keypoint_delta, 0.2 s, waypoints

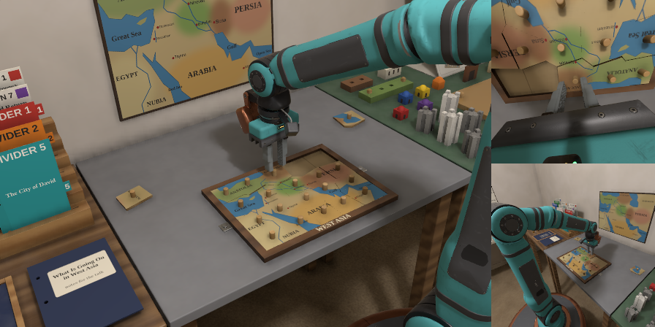R 33 655 992, 0 100 0, -80 0 -60, 28. Camera 702, -3 55 83, 100 6 0

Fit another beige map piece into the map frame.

R563490577504500493496500505
